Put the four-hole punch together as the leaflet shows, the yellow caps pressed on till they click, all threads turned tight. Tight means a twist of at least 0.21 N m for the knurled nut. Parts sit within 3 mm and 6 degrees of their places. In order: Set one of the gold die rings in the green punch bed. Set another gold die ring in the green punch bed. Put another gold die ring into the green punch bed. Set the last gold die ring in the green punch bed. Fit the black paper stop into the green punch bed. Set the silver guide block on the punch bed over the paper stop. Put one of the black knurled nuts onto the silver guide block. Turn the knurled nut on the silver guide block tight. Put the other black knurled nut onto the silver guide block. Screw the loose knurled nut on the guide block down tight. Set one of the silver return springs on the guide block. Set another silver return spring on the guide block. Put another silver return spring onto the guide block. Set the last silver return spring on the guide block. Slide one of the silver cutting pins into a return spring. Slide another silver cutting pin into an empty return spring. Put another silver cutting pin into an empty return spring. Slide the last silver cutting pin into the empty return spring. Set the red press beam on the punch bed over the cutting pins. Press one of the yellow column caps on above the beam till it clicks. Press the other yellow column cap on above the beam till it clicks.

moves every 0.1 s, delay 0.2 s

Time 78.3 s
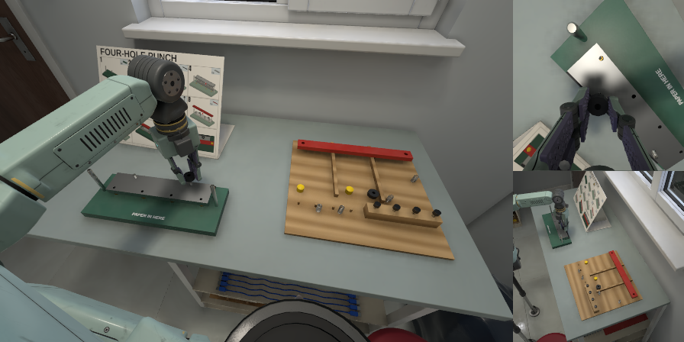C547 R457606341500600500422500437024e422558258

R499505500
R500504500
R500504500
R500505500
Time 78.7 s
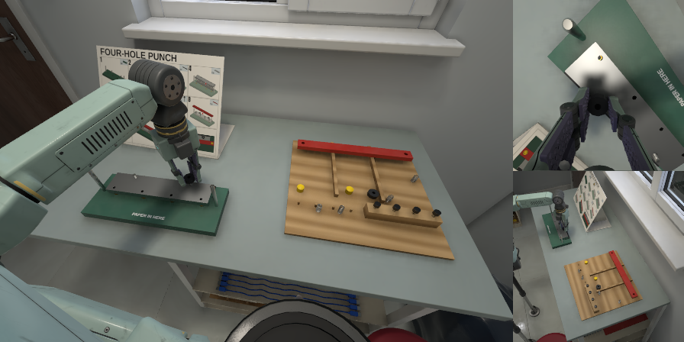C547 R457609341500600500422500437024e422559258

R500505500
R500503500
R500501500
hold
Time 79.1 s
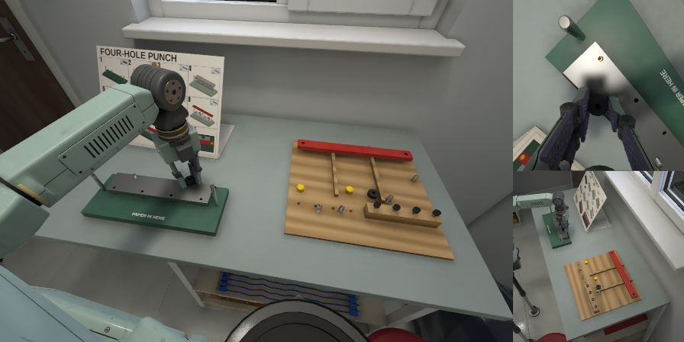C547 R457610340500600500422500437024e421560258

hold
R500500501500522500500
R500500501500545500500
R500501501500553500500
R500501501500553500500e499504501
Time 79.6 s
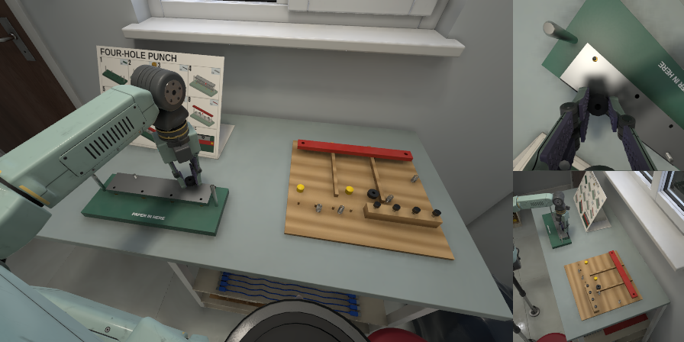C547 R457610341500600500403500475024e421562259

R500500501500554500500e500497499
R500500501500554500500
R500500501500554500500
R500500501500553500500e500498499
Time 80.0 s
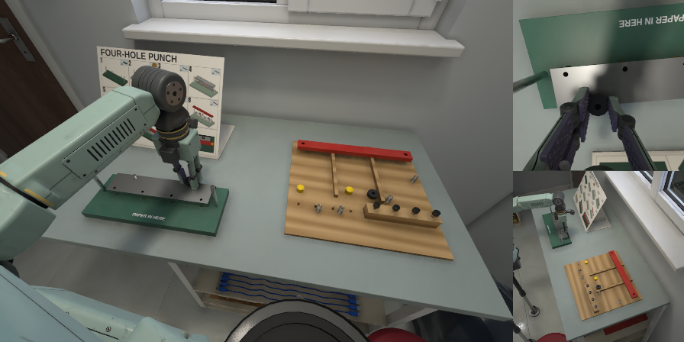C547 R457611341500600500411500545024e421563259

R500500500500553500500e501493499
R500501500500553500500
R500500500500553500500e500504502
R500500500500555500500e501495499
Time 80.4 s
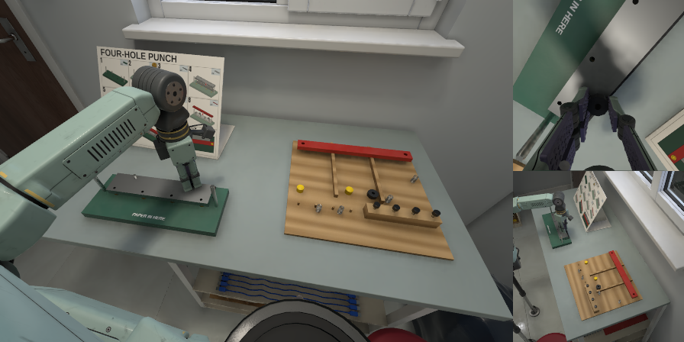C547 R457611341500600500470500595024e421564259

R500501500500553500500
R500501500500554500500
R500500500500555500500e500500500
R500500500500553500500e501492498
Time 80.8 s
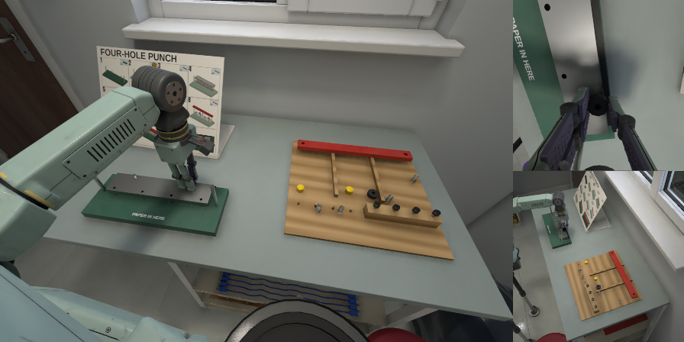C547 R457611341500600500550500587024e421565259

R500500500500553500500
R500500500500553500500
R500500500500553500500
R500500500500551500500
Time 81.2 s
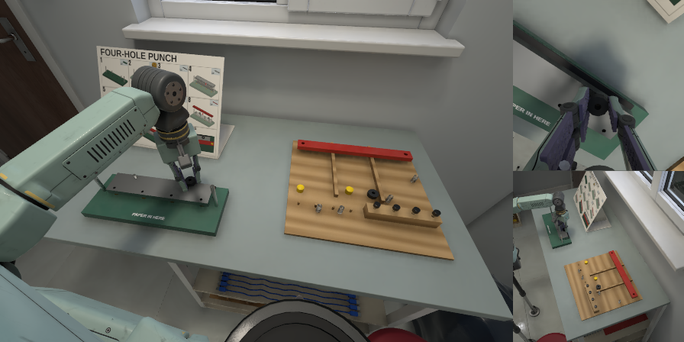C547 R457611340500600500597500525024e421565259

R500500500500531500500
hold
R500500501500502500500
hold
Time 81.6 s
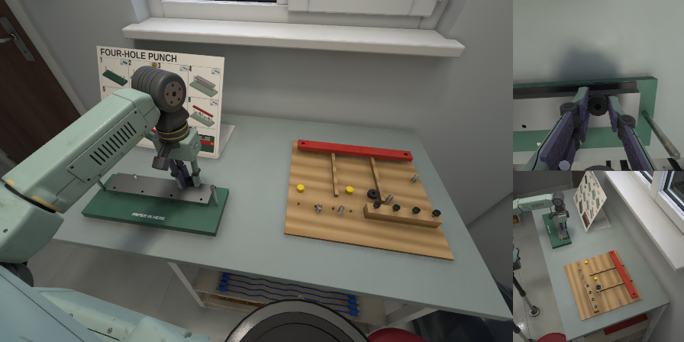C547 R457611340500600500597500477024e420568260

hold
R500500501500499500511
hold
R499500501
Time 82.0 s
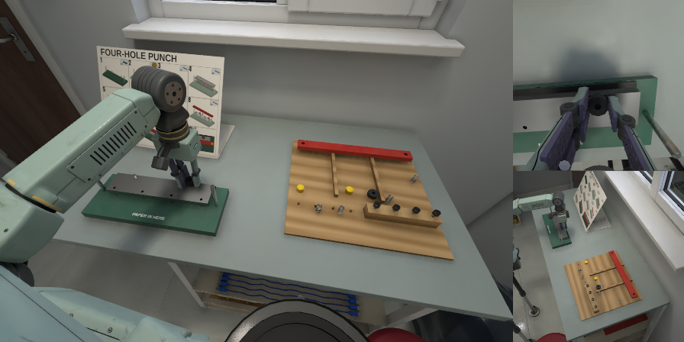C547 R457611340500600500597500477026e420568260

hold
R500500500500497500500
R500500500500478500500
R500500500500457500500
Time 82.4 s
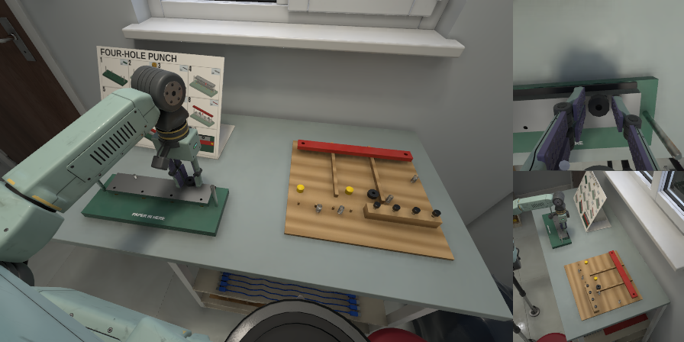C547 R457611341500600500598500478036e420568260

R500500500500447501500
R500500500500446500500
R500500500500446500500e502485496
R500500500500446500500
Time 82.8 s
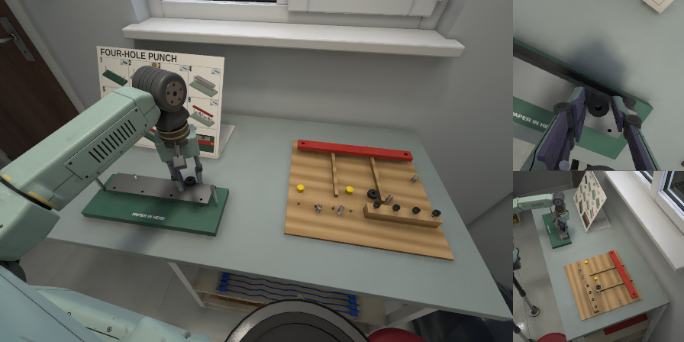C547 R457611341500600500587500549036e421564259

R500500499500446500500
R500500500500447500500
R500500500500446500500
R500500500501446500500
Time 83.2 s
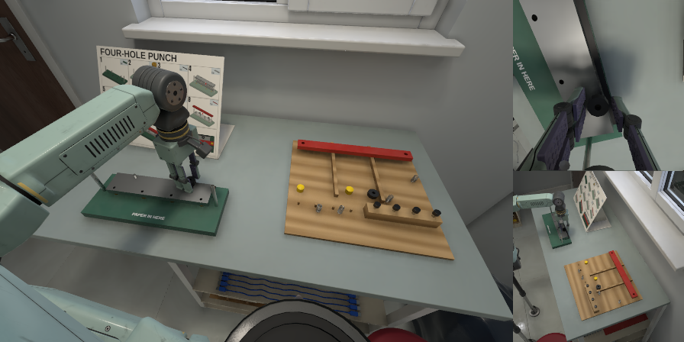C547 R457611341500600499525501597036e422557258

R499500500500447500500
R500500500500446500500
R500500500500445500500
R500500499500445500500e501496499
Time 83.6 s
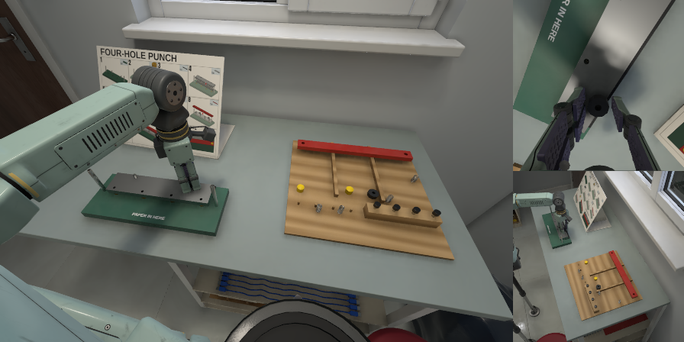C547 R457611341500600500447500585036e424551257

R500499500501447500500
R500500501501447500500e499502499
R500500500500446500500e499504501
R500500500500447500500e500500501
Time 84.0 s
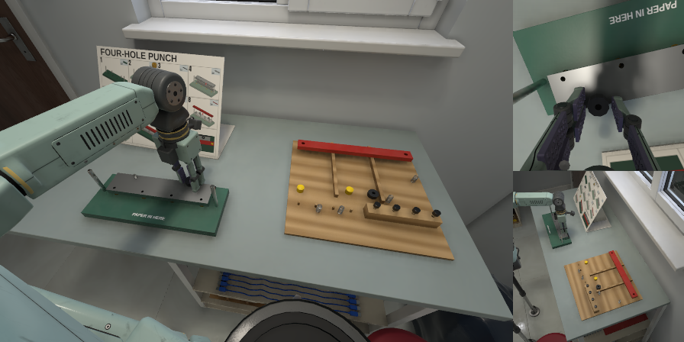C547 R457611341500600500402500518036e424549256

R500500500500447500500e499503501
R500500500500445500500
R500500500500445500500e500500500
R500499500500446500500e499504501
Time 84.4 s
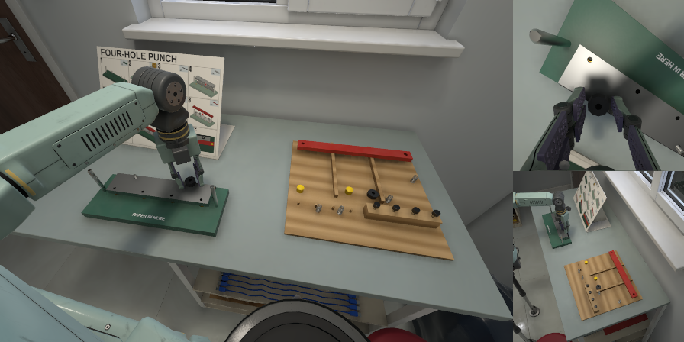C547 R457611341500600500426500433036e424550256

R500500500500447500500
R500500500500446500500e500501501
R500500499500446500500
R500501500500445500500e503492499
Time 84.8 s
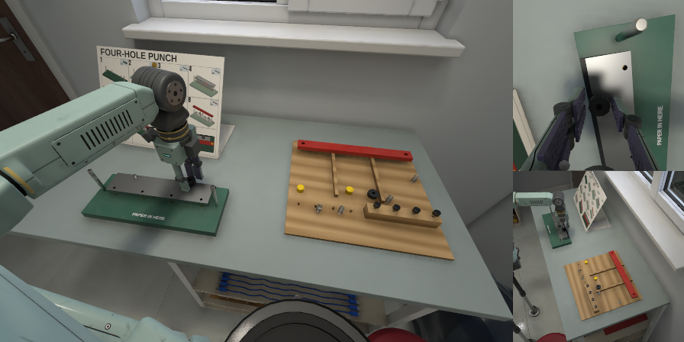C547 R457611341500600500487500401036e424550257

R500500500500447500500e502496500
R500500500500451500500e499503501
R500500500500469500500
R500500500500489500500
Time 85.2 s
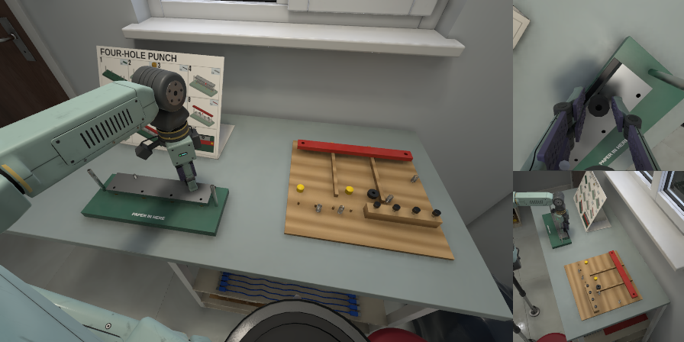C547 R457611341500600500562500422036e424548256

hold
R500500500500500500485
hold
hold
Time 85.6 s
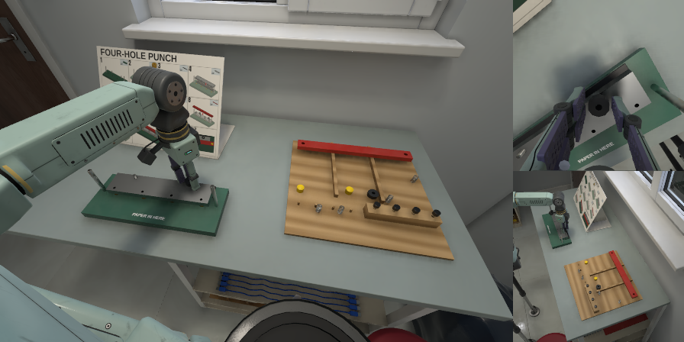C547 R457611341500600500570500429035e424548256

hold
hold
hold
R499500501500504500494
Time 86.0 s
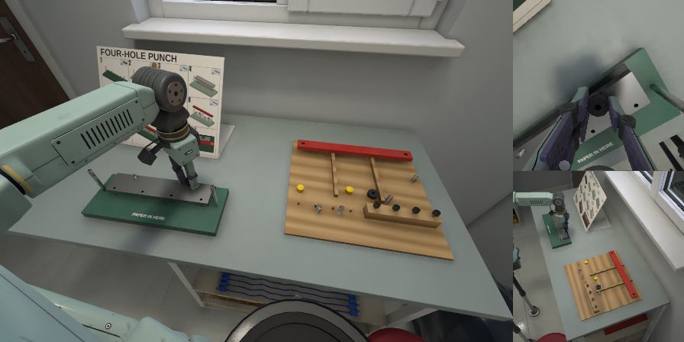C547 R457611341500600500570500428025e424548256

R499500501500523500500
R499500501500543500500
R499500501500553500500
R499500501500556500500e495518503
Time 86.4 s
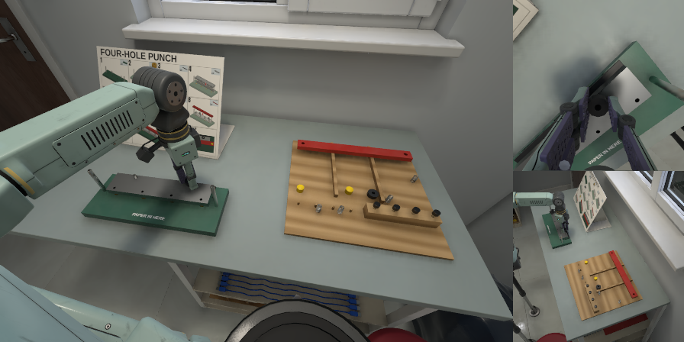C547 R457611340500600500543500410025e424551257

R500500501500555500500
R500500501500554500500
R500500501500555500500
R500500501500556500500
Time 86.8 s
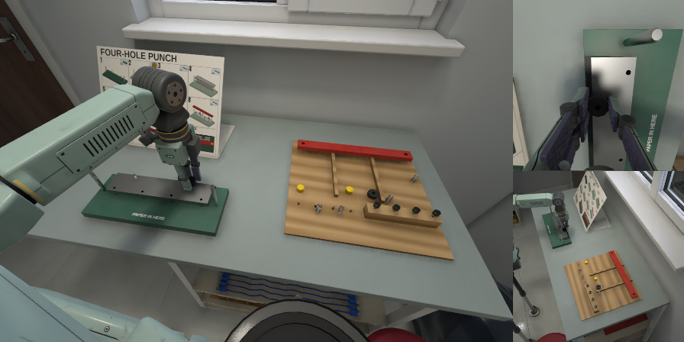C547 R457611340500600500454500411025e422558258

R500500501500556500500
R500500501500554500500e498516505
R500500501500555500500e499511504
R500500501500556500500e501497501
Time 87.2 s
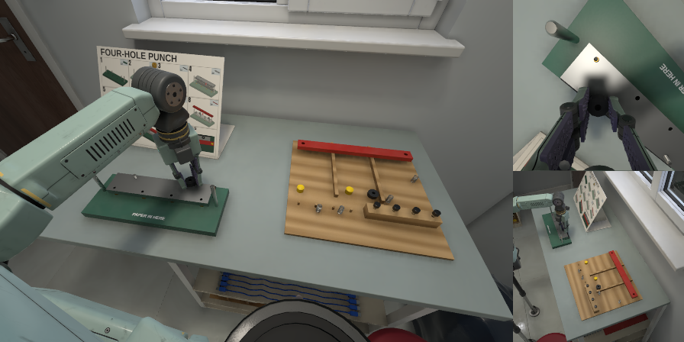C547 R457611340500600500404500474025e421564259

R500500501500554500500
R500500501500554500500
R501500501500555500500e500499500
R501500500500554500500e501493499
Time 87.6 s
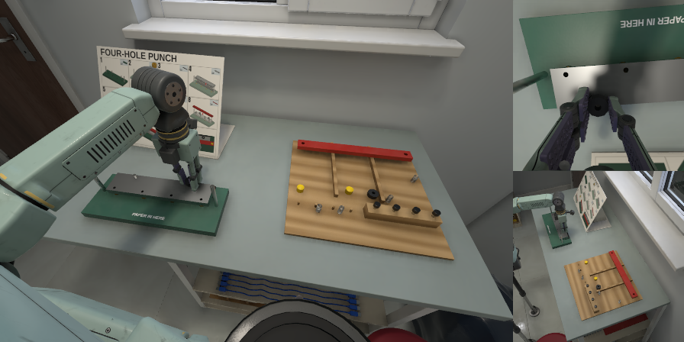C547 R457611341500600500410500544025e421565259

R500500500500555500500
R500500500500556500500
R500500500500555500500e501495500
R500500500500554500500
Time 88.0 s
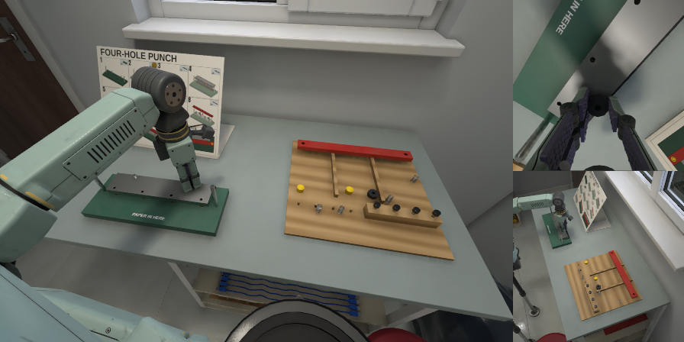C547 R457611341500600500481500598025e420565259

R500500500500555500500e500501501
R500500500500555500500e500503502
R500500500500554500500e501494499
R500500500500554500500
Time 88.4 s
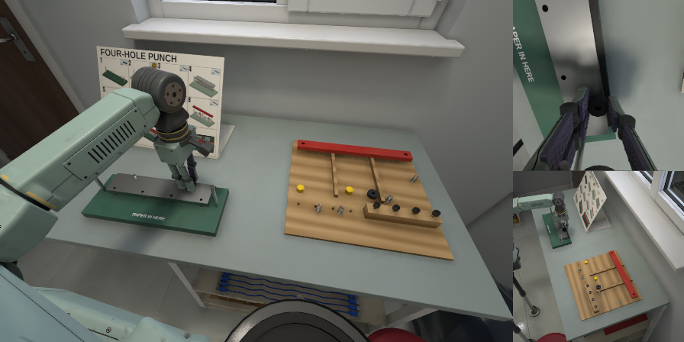C547 R457611341500600500559500580025e421565259

R500500500500554500500
R500500500500554500500
R499500500500553500500
R499500500500551500500
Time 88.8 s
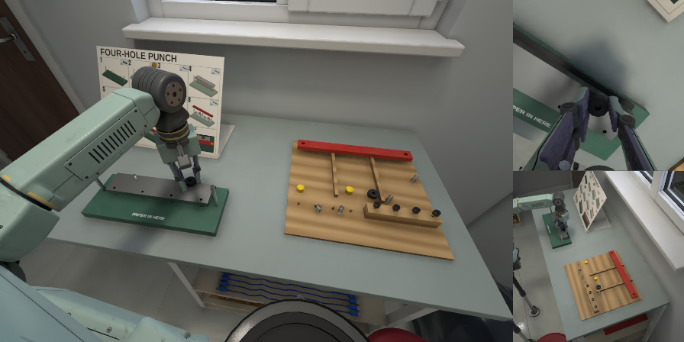C547 R457611341500600500597500522025e420566260

R499500500500533500500
hold
hold
hold
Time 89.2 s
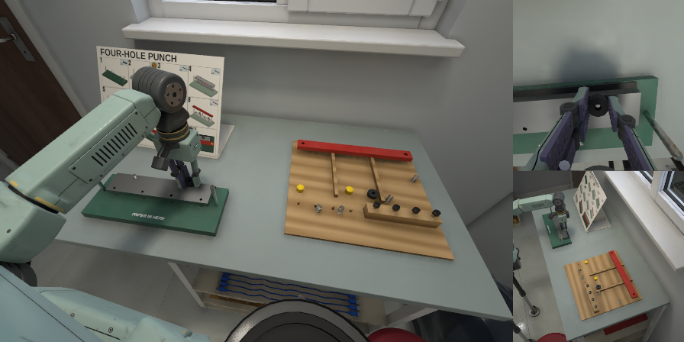C547 R457611341500600500597500474025e420569260

R499500500500500500511
hold
hold
hold
